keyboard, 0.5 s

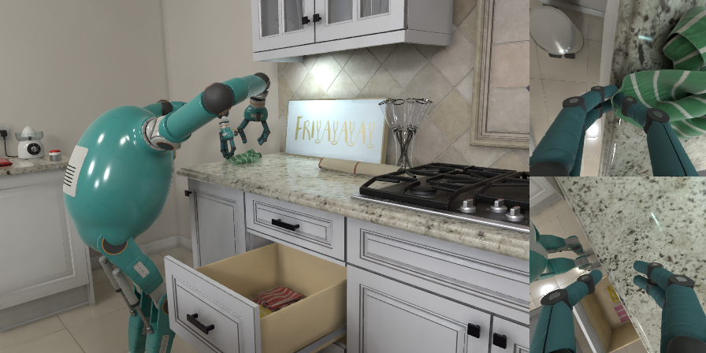R -53 170 1662, -16 91 38, 97 7 24, 44, tips 0 -31 146, 12 30 147, -12 30 147. L -191 312 2232, 15 98 -13, 70 -20 -69, 0, tips 0 2 145, 12 -8 147, -12 -11 146. Base. Camera 1242, -1 19 98, 100 3 0

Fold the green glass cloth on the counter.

L> a1 r11 w1 thumb 0 -3 -3 index 0 3 -2 middle 0 3 -2
